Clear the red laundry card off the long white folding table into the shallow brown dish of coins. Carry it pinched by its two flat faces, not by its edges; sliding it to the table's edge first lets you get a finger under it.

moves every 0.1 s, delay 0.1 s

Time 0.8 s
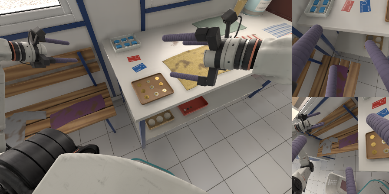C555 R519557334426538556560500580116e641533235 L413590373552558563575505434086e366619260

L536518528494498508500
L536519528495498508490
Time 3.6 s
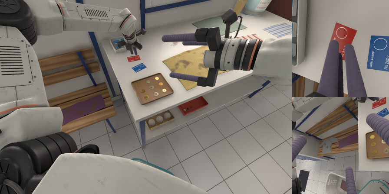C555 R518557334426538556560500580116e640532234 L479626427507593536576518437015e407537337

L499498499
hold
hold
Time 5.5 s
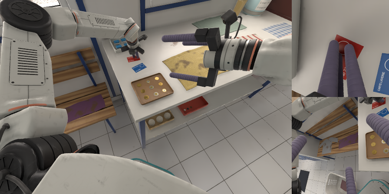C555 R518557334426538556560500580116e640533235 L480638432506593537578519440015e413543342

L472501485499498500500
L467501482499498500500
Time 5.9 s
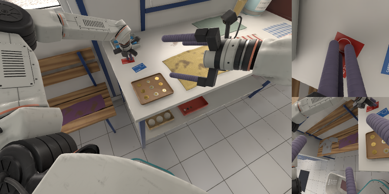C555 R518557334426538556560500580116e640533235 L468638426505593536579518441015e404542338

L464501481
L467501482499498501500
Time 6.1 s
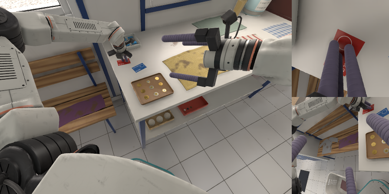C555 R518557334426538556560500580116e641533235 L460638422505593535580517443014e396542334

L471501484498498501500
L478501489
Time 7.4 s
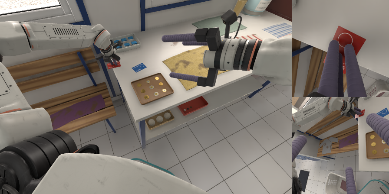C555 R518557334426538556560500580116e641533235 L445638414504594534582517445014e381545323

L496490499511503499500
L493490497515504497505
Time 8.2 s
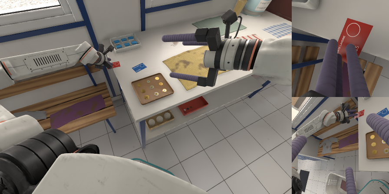C555 R519557334426538556560500580116e641533235 L438634412516573566578532445020e361568300

L491496495515504497500
L490497494516504496500
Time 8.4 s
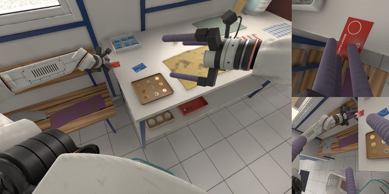C555 R519557334426538556560500580116e641533235 L437634411520566572577535446025e358578293

L488497494517505496505
L489496493517505495500
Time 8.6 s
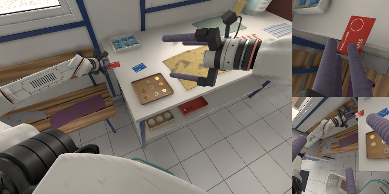C555 R519557334426538556560500580116e641533235 L434634410524556579576539449025e357589284

L490496494516506495500
L493500495513509495500
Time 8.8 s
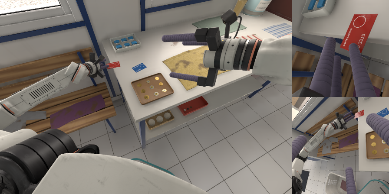C555 R519557334426538556560500580116e641533235 L432633409529545584576543451030e357597275

L496502496510511495500
L498502497507511496500
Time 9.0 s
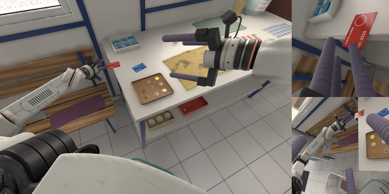C555 R519557334426538556560500580116e641533235 L430633408536535586574546450030e358601269

L499501499505510497500
L501500499504510497503
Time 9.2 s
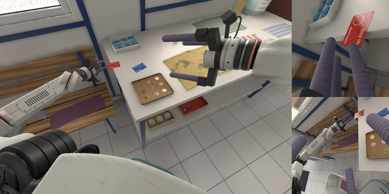C555 R519557334426538556560500580116e641533235 L430634408544530585571546447030e356596268

L501501499504510496500
L501502499504511496500
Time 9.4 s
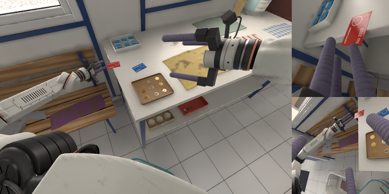C555 R519557334426538556560500580116e641533235 L429634408551526582568546443032e355589271

L501503498504512496500e501482520
L502504497504514496500
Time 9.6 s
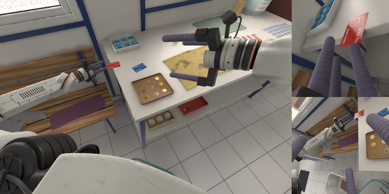C555 R519557334426538556560500580116e641533235 L429635408558522578565546439033e354583276

L501503497505516495500
L501503497506516495500
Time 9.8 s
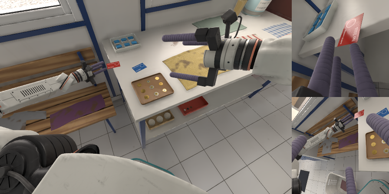C555 R519557334426538556560500580116e641533235 L430636407567518573560546434033e355580280

L501504496506516495500
L500503496505516495500
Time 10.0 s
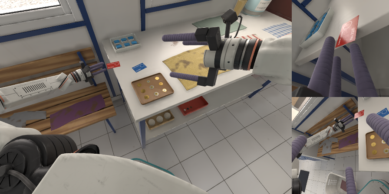C555 R519557334426538556560500580116e641533235 L430637407575512564553547429033e356578286

L499502497505515495500
L500502497505513496500
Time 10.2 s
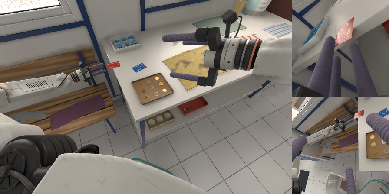C555 R519557334426538556560500580116e641533235 L430638406583507555546547425033e359575294

L501501497504510497500
L501500497503506498500
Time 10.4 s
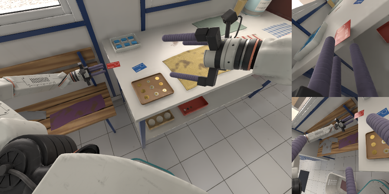C555 R519557334426538556560500580116e641533235 L429639406588503547540549422033e363573302

hold
hold
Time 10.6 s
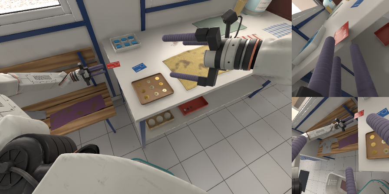C555 R519557334426538556560500580116e641533234 L429640405591500542536550421033e365572306

hold
hold
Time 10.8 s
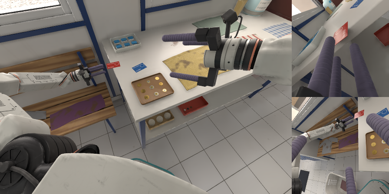C555 R519557334426538556560500580116e641533235 L429640405591500542536550422033e365572307

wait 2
L501498498
hold
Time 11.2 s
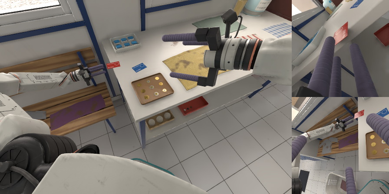C555 R519557334426538556560500580116e641533235 L429640405591500542536550422033e365572307

hold
L502498500
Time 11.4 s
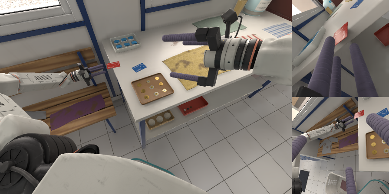C555 R519557334426538556560500580116e641533235 L429640405591500542536550422033e365572307

L508498502
L515498505500501500497
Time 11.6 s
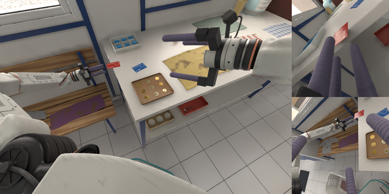C555 R519557334426538556560500580116e641533235 L430640406591500542536550422033e365572307

L519498507
L520498507
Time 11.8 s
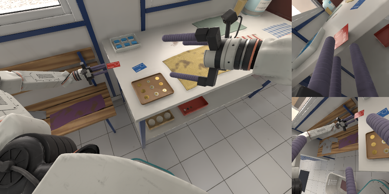C555 R519557334426538556560500580116e641533235 L434639407591500541536550421032e367572309

L515498505
L508498503500499500471
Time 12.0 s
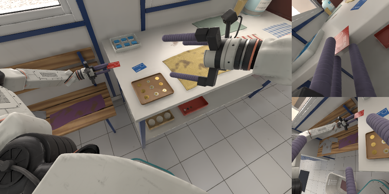C555 R519557334426538556560500580116e641533235 L438639409591500541536550421030e368571312

L503497501
L501496499
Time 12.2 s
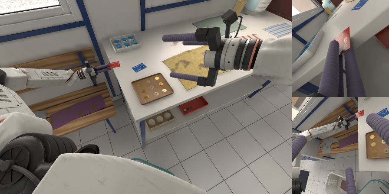C555 R519557334426538556560500580116e641533235 L439639410591500542536550421008e369571313

L501496499
hold
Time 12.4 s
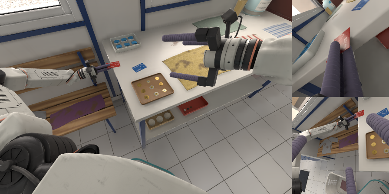C555 R519557334426538556560500580116e641533235 L439639410591500542536550421008e369571313

hold
hold
hold
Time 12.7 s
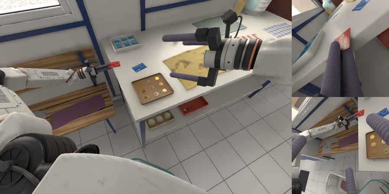C555 R519557334426538556560500580116e641533235 L439639410591500542536550421008e369571312

L500494498499500501500
L500489498499500502500
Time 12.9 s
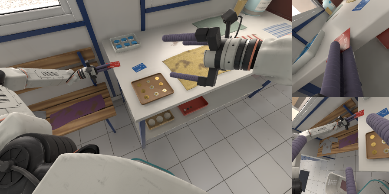C555 R519557334426538556560500580116e641533235 L439638410591500542536550421009e369571312

L503482499499500503500
L505478501498500505500
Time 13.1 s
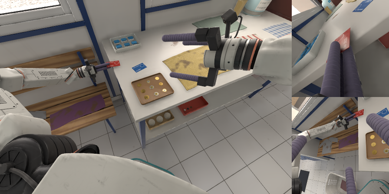C555 R519557334426538556560500580116e641533235 L439636410591502542535550421009e367570310

L506481501498501505500
L506487501499501504500
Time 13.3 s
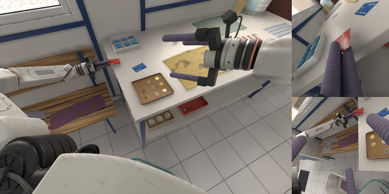C555 R519557334426538556560500580116e641533235 L440631410591506542534550420009e365570306

L504493501499500502500
hold
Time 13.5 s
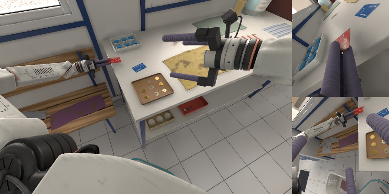C555 R519557334426538556560500580116e641533235 L442629411591509541532550419009e364570305

hold
hold
L505497495500501501500
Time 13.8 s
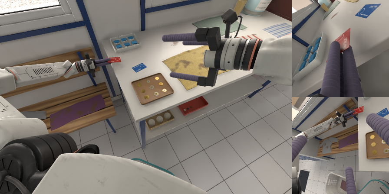C555 R519557334426538556560500580116e641533235 L442629411591509541532549419009e363570304

L510494491500501502500
L518491485499502503500
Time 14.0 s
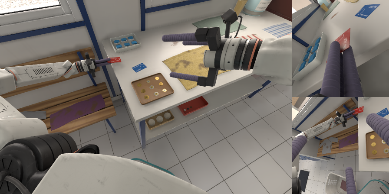C555 R519557334426538556560500580116e641533235 L442629410591509541531550419009e363570304

L526489479498504505500
L531487475498505506500
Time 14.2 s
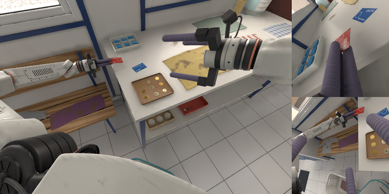C555 R519557334426538556560500580116e641533235 L446627408591512540529550418009e362571301

L533486473498504506500
L535487471498504507500
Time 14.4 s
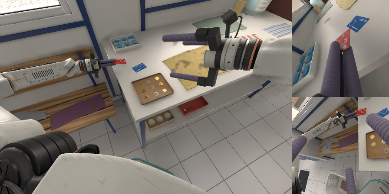C555 R519557334426538556560500580116e641533235 L453625403592516536524549416009e360573297

L538489469497505508500
L539492468497506508500
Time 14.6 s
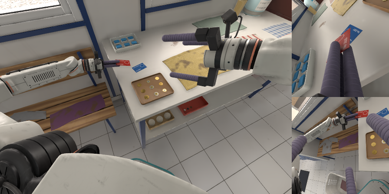C555 R519557334426538556560500580116e641533235 L461622397592521534520549415009e358576293

L540495467498506507500
L540498467499506507500
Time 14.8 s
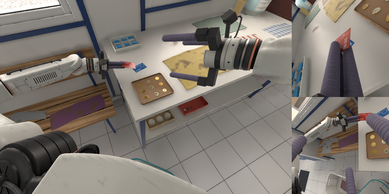C555 R519557334426538556560500580116e641533235 L469621390592528529513548413009e358576293

L541501467498506508500
L541502467498506508500
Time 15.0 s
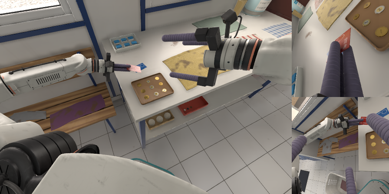C555 R519557334426538556560500580116e641533235 L478621383591533525507548412009e359574295

L540502467499506507500
L537503469499505506500
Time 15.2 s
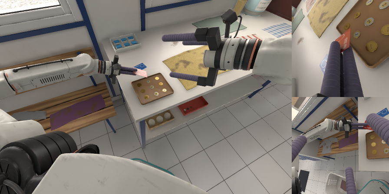C555 R518557334426538556560500580116e641533235 L487621376590539520500546411009e360571299

L534505472499504505500
L527506477499503504500
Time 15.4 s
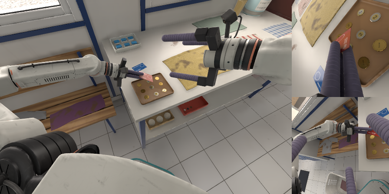C555 R518557334426538556560500580116e641533235 L496622370589543516494545411009e363568303

L520506483499502503500
L513505488
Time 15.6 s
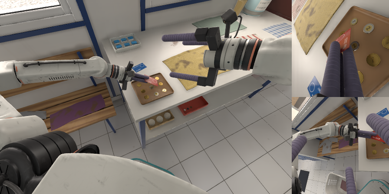C555 R518557334426538556560500580116e641533235 L502624365588546514491544411009e366564308

L507503493
L503501496
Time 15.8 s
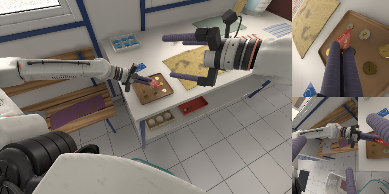C555 R518557334426538556560500580116e640533235 L505625362587547513490544411009e368561311

hold
hold
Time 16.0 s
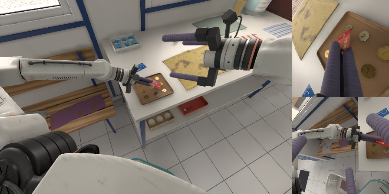C555 R518557334426538556560500580116e641533235 L506626362587547513490544411009e368561312

L500505499
L499510499500500500518
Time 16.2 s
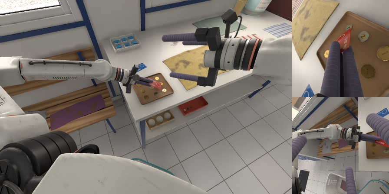C555 R518557334426538556560500580116e641533235 L506626362587547513490544411009e368561312

L496509499
L493507498501500500525
